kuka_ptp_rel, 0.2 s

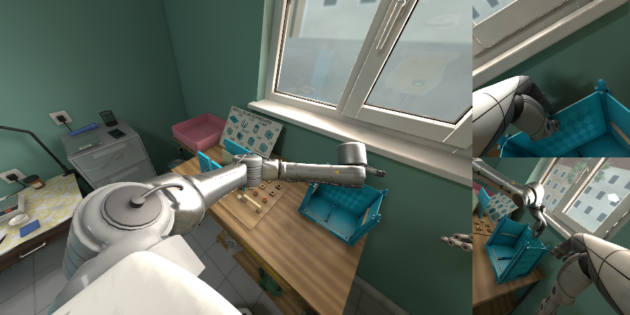R joints 10 65 -17 136 46 -44 24, 561 -266 262, 34 25 -91, 74 52 42, 104, tips 9 -10 133, 25 112 135, 6 113 135, -11 113 131. L joints 60 21 -56 80 26 -68 68, 793 -7 193, 11 -15 -98, -99 2 -11, 1, tips 17 -38 134, 18 -61 135, 7 -48 69, -12 -46 61. Torso joints 751. Base. Head 42 39. Camera 120 55 700, 58 51 -64, 66 -75 0

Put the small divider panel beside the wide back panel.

L: PTP_REL {A1 0.03, A2 0.06, A3 0.04, A4 0.11, A5 0.05, A6 -0.09, A7 -0.02}
L: GRIP(6.3)
L: SET_index({index_x -0.7, index_y -1.1, index_z 0.3})
L: SET_middle({middle_x 0.0, middle_y -0.2, middle_z 5.0})
L: SET_ring({ring_x 0.5, ring_y 0.3, ring_z 4.1})
